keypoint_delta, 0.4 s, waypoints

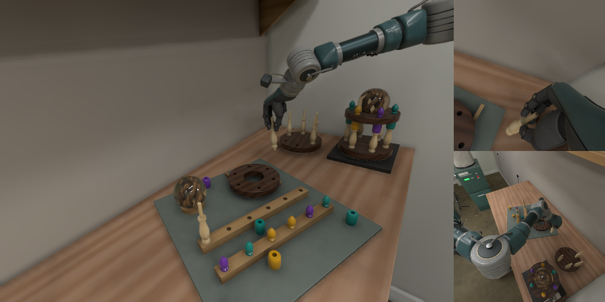R 134 265 695, -1 100 0, -41 0 91, 9, tips 15 34 124, 24 60 126, 6 56 124, -10 43 56, -22 42 51. Base. Camera 421, -4 44 90, 100 9 0

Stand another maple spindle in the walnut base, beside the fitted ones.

R569502630490500508514499495t502512496i498490496m500498499r500500500l501499500 B500500500
